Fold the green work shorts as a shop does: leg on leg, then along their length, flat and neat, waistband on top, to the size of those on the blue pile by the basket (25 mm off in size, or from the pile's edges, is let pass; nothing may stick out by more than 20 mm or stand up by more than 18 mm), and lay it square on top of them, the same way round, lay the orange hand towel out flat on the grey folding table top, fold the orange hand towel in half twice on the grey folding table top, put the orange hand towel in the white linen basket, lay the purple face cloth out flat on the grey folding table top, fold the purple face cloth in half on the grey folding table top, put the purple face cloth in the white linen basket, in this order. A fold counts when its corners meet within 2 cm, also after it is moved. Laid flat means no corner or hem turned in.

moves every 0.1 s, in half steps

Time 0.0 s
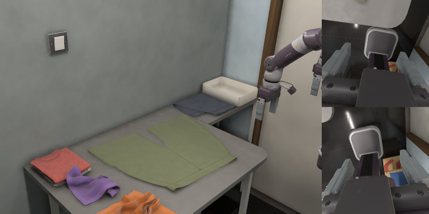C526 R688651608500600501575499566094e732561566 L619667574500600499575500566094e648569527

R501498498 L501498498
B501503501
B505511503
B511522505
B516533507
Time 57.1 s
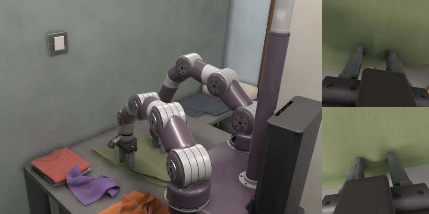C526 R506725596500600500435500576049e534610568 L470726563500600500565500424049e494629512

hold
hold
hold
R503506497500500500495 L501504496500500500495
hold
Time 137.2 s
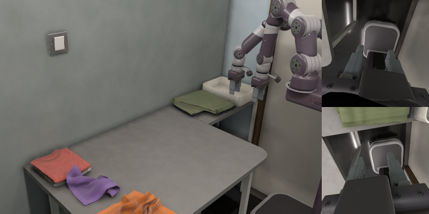C526 R614689690500600501569500572046e662586681 L640689660500600500574500567046e645564647

B435502501
B437502501
B442501501
B449501501
B458501501
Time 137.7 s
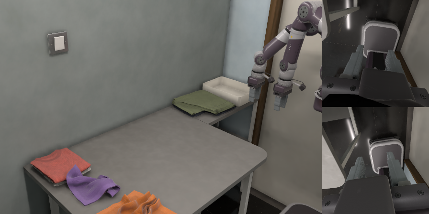C526 R635689667500600501569499572046e683586658 L661689637500600500574500567046e666565623

B469501501
B481501500
hold
B500504500
B502509501
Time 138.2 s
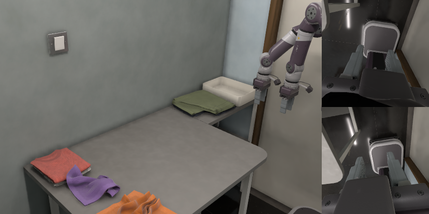C526 R638689662500600500569500573046e689586651 L664690632500600500574500568046e672564616

B502516501
R501496493500500500500 B502522502
B502528502
R500498494 B503533503
R498500499 B503538503
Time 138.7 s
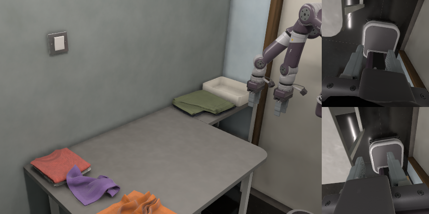C526 R627689651500600500568500573046e679586642 L653689622500600500573500568046e662564607

B504544503
B504549504
B505553504
B505557505
B505561505
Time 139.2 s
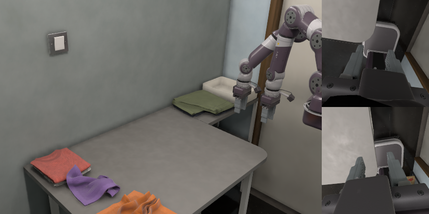C526 R604689632500600500567500574046e657586624 L631690603500600500572500569046e641564589

B505564505
B506567505
B506570505
B506571505
B506573506
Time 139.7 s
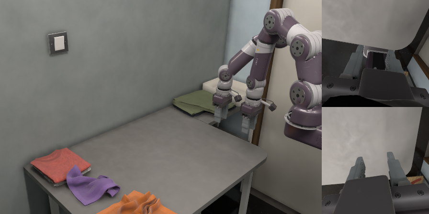C526 R575690605500600500566500575046e629586599 L602690577500600500571500571046e613564564

B506574506
B506575506
B506574506
B507574506
B507573505
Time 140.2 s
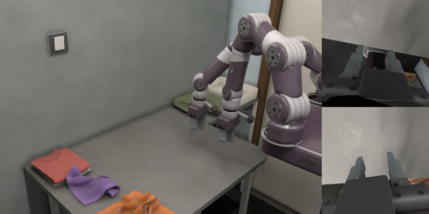C526 R543689576500600500564500577046e598586571 L572690548500600500569500572046e583564535

B506571505
B505569506
B505567506
B506564505
B506560504
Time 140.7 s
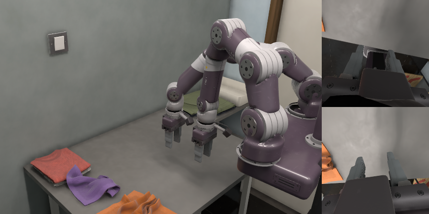C526 R516689549500600500562500578046e570586545 L545690522500600500568500574046e556564509

B505557504
B504552504
B504548504
B504543503
B503538503
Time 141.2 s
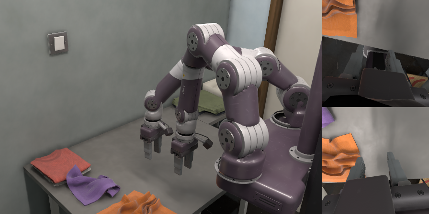C526 R497689529500600500561500579046e550586525 L526690502500600500567500574046e536564489

B503532503
B502526502
B502520501
B501515501
B501509501
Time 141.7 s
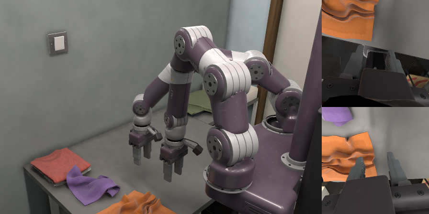C526 R488690520500600500561500579046e540586515 L517690493500600500566500575046e527564479

hold
hold
hold
hold
hold
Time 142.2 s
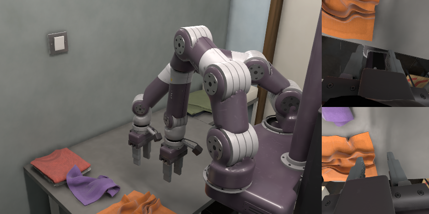C526 R488689520500600500561500579046e539586515 L517690494500600500566500575046e526564478

R497508492500498500500 L498508493
R492518488 L498518487500498500500
R487530484500496500500 L496532480500496500500
R484538481500494500500 L493540478502494501500
R483546477500494500500 L490548475
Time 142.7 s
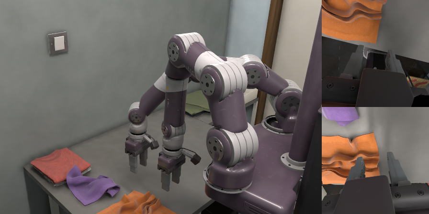C526 R484697516501600500558499581046e537592513 L515697489500600500564500577046e522570480

R481550476500494503500 L491554474500496500500
R484554478500494503500 L494558476500496500500e465554522
R489556482 L496558480e465556525
R492558485e494536495 L496558486e470560519
R495558488 L496558489
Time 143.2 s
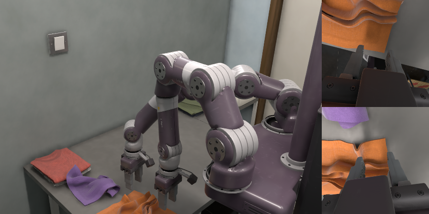C526 R480712511500600500555500583046e532607510 L513714484501600500563500578046e513585485

R497554492 L499554492
R498550493 L501550493
R498538496 L501538496
R501526498e506538500 L501526498
R503512500 L503512500
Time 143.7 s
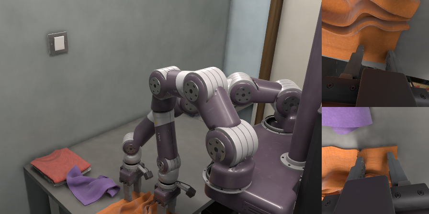C526 R480723510500600500555500583046e531619509 L513725483500600500563500578046e510597487

R503502500
hold
L501498498500498500500
hold
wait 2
R503500500 L503500500
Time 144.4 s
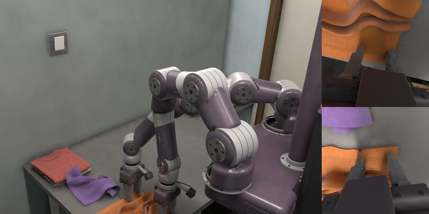C526 R480724510500600500555500583046e532620509 L513725482500600500562500579046e510598487

R503504500 L503502500
R503504500 L503504500
R503504500 L502504501
R503504500 L502502501
R502504501500500500497 L502502501
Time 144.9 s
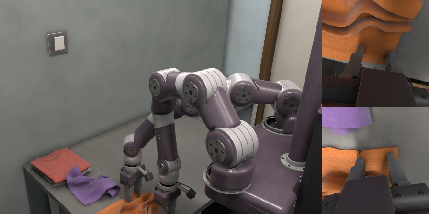C526 R480725510500600500555500583046e532621509 L513726483500600500562500579046e509599487

R503504500 L503502500
L503504500
hold
R503504500500500500496 L501502498500500500494
hold
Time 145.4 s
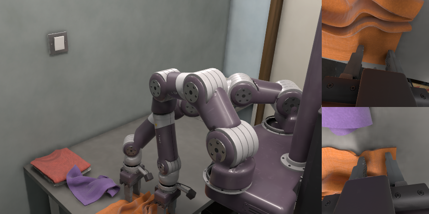C526 R479725510499600500555500583039e532622509 L513726483500600500562500578044e510599488

R503504500500500500495 L500502497500500500490
R501504498
R503504497500500497496 L500502497500500500497
R501504496
R501504496500500500495 L498502496500500500496
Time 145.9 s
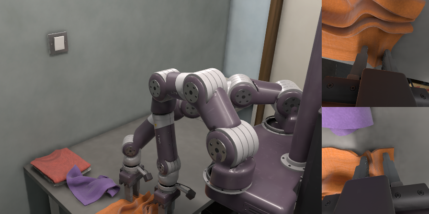C526 R479725509500600500555500583030e532623508 L513726482500600500562500578031e509599487

hold
R503504497500500500496 L500502497500500500495
R501504496 L501504496
R501504496500500500495 L501502496500500500495
L500502494
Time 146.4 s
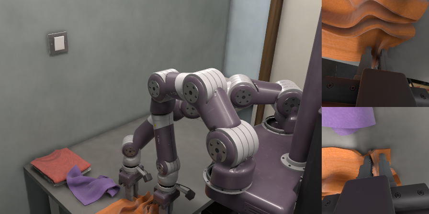C526 R479725509500600500555500583017e532623508 L512726482500600500562500578017e508599487

R501504496500500500496 L498504496500500500496
hold
R501504496500500500496 L500502497500500500496
L498502496
R503506497500500500497 L498504496500500500497
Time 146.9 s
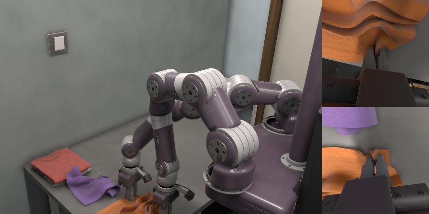C526 R478725508500600500555500583009e532623508 L512726481500600500562500578009e508599486

R501506496
R501504496 L501502496
L500502494
R501504496
R501504496498500499490 L500504497
